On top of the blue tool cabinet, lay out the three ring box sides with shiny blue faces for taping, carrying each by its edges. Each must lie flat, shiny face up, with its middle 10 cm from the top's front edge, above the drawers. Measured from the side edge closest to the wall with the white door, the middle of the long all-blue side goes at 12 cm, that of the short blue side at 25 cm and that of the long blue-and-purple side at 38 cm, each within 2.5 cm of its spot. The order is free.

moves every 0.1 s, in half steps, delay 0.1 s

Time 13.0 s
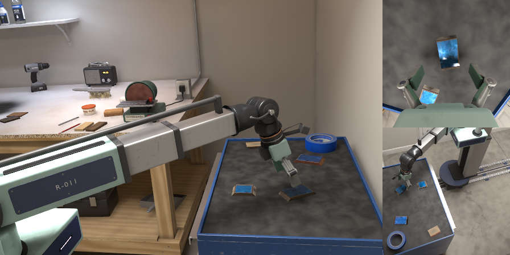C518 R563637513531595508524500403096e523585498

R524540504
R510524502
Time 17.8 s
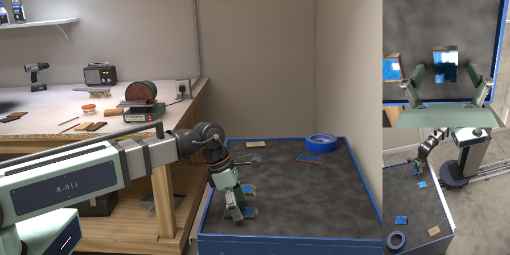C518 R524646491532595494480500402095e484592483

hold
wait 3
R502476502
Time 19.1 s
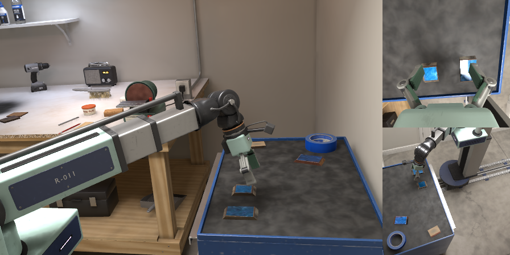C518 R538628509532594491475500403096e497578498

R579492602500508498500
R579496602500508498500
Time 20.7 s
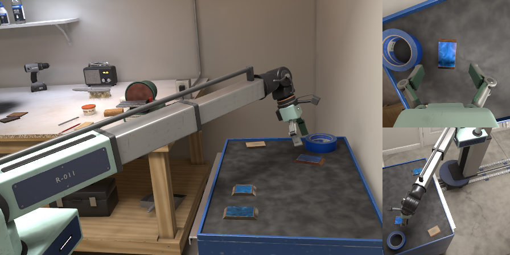C518 R588631572532594484455500411096e550580565

hold
hold
R509520491500504500500
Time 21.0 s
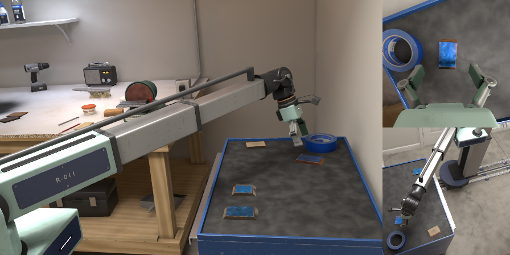C518 R588631572532594484455500411096e550580565

R516540486500510500500
R523560481500512500500
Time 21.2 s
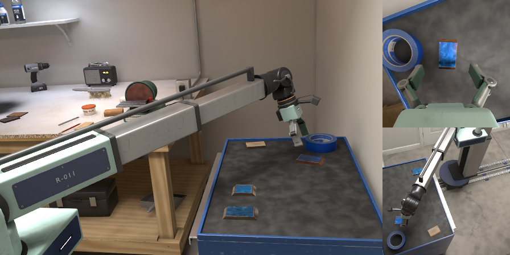C518 R588632571532594484455500411096e550580565

R523562485500512500500
R518552489500508500500
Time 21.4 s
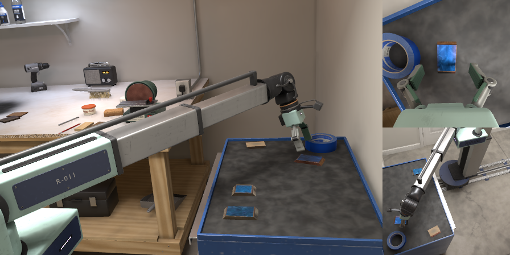C518 R590637570531594483451500413096e553585564

R511540492
R507526495500502500500
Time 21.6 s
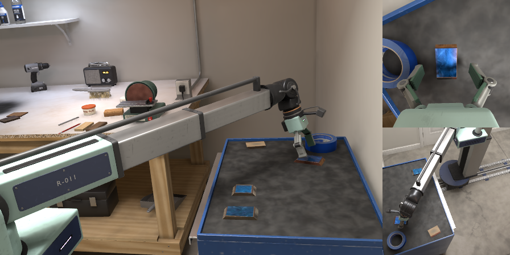C518 R592642569530594482449500414096e555589564

hold
hold
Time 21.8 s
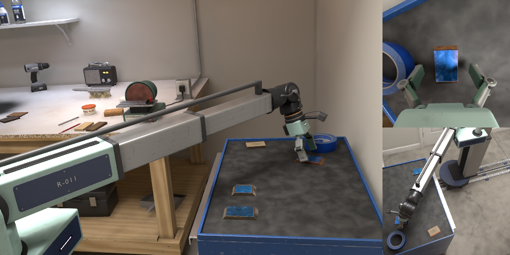C518 R592645568530594482448500414096e555592563

hold
R500500500500500500460
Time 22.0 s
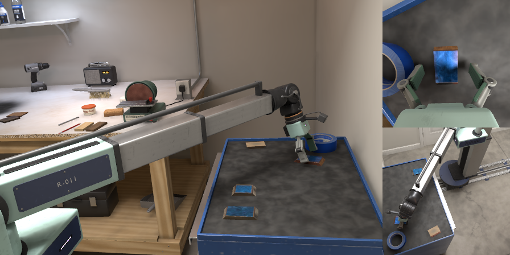C518 R593645568530594481448500415096e556592563

R500500500500500500460
R500500500500500500460
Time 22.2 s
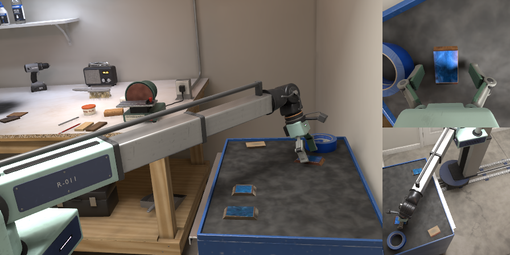C518 R593645568530594482448500415091e556592563

R500500500500500500460
R500500500500500500460
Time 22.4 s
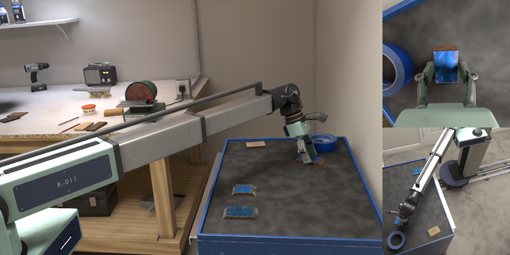C518 R592645568530593481448500415053e556592563

R500500500500500500490
R500496500500500500490
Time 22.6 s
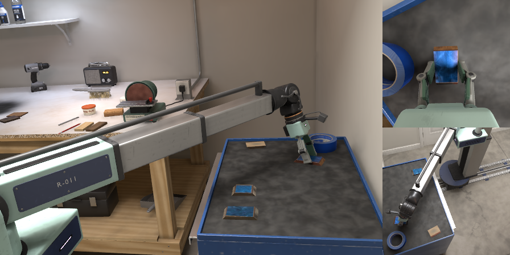C518 R592645568530593481448500415052e556592563

R498474500500500500490
R496450499
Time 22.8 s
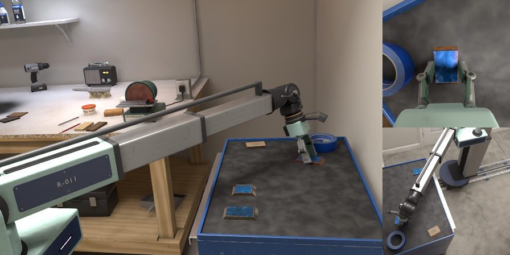C518 R592645568530594481448500415052e555592563

R484428497
R475424494
